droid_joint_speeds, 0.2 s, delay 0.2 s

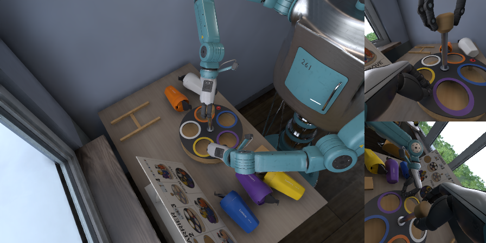R joints 118 50 -133 120 64 -30 45, 447 -172 217, 0 0 -100, 77 63 0, 44, tips 15 17 124, 21 76 125, 4 76 126. L joints 43 1 -39 60 62 -64 -13, 479 -70 82, -37 -34 -87, -66 75 -1, 0, tips 14 -38 124, 22 -48 125, 5 -47 123. Torso joints 419. Base. Camera 768 298 1015, -21 -51 -83, -83 54 -12

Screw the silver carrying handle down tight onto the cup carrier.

[-0.12, 0.05, 0.20, 0.08, -0.25, -0.30, 0.44, 0.81, 0.003, 0.041, -0.022, 0.000, -0.029, -0.010, -0.001, -0.016, -0.005, 0.00, 0.01, 0.00, 0.02, 0.00, -0.01, 0.02, 1.00, 0.000, 0.000, 0.000, 0.000, 0.000, 0.000, 0.000, 0.000, 0.000, -0.006, 0.000, 0.000, 0.00]
